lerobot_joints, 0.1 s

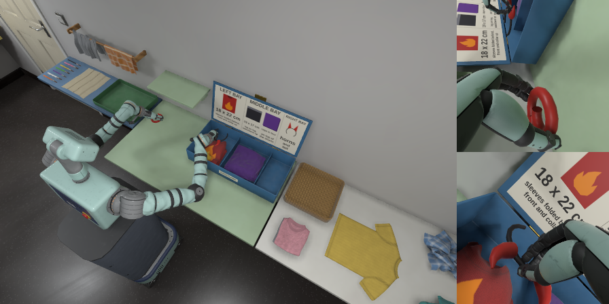R joints 52 40 -31 80 45 -69 56, 678 -240 142, 26 0 -97, 97 0 26, 4, tips 13 32 105, 17 48 104, 3 48 105. L joints 46 26 -12 93 69 -92 -20, 609 159 167, 46 18 -87, -37 93 0, 62, tips 13 -4 105, 17 -78 106, 4 -78 105. Torso joints 261. Base. Camera -83 -784 1385, 48 28 -83, 51 -86 1
{"right_j1.pos": 52.0, "right_j2.pos": 39.9, "right_j3.pos": -31.0, "right_j4.pos": 80.5, "right_j5.pos": 45.3, "right_j6.pos": -69.5, "right_j7.pos": 56.4, "right_grip.pos": 4, "right_thumb_x.pos": 13.0, "right_thumb_y.pos": 32.2, "right_thumb_z.pos": 104.6, "right_index_x.pos": 17.5, "right_index_y.pos": 48.5, "right_index_z.pos": 104.4, "right_middle_x.pos": 3.3, "right_middle_y.pos": 48.1, "right_middle_z.pos": 105.4, "left_j1.pos": 45.9, "left_j2.pos": 25.5, "left_j3.pos": -11.8, "left_j4.pos": 93.3, "left_j5.pos": 69.2, "left_j6.pos": -92.3, "left_j7.pos": -20.4, "left_grip.pos": 76, "left_thumb_x.pos": 13.2, "left_thumb_y.pos": -4.0, "left_thumb_z.pos": 105.3, "left_index_x.pos": 17.3, "left_index_y.pos": -78.1, "left_index_z.pos": 105.7, "left_middle_x.pos": 3.9, "left_middle_y.pos": -78.3, "left_middle_z.pos": 105.5, "t1.pos": 261.4, "forward.pos": 0.0, "left.pos": 0.0, "turn_left.pos": 0.0}

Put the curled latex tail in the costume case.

{"right_j1.pos": 51.8, "right_j2.pos": 40.1, "right_j3.pos": -30.9, "right_j4.pos": 80.4, "right_j5.pos": 45.4, "right_j6.pos": -69.2, "right_j7.pos": 56.2, "right_grip.pos": 0, "right_thumb_x.pos": 12.9, "right_thumb_y.pos": 37.7, "right_thumb_z.pos": 103.0, "right_index_x.pos": 17.3, "right_index_y.pos": 46.8, "right_index_z.pos": 103.8, "right_middle_x.pos": 3.5, "right_middle_y.pos": 44.7, "right_middle_z.pos": 104.0, "left_j1.pos": 46.0, "left_j2.pos": 25.4, "left_j3.pos": -12.0, "left_j4.pos": 93.3, "left_j5.pos": 69.0, "left_j6.pos": -92.4, "left_j7.pos": -20.1, "left_grip.pos": 58, "left_thumb_x.pos": 12.8, "left_thumb_y.pos": -14.3, "left_thumb_z.pos": 105.4, "left_index_x.pos": 16.6, "left_index_y.pos": -69.4, "left_index_z.pos": 106.3, "left_middle_x.pos": 4.3, "left_middle_y.pos": -75.8, "left_middle_z.pos": 105.5, "t1.pos": 261.4, "forward.pos": 0.0, "left.pos": -6.5, "turn_left.pos": 0.0}
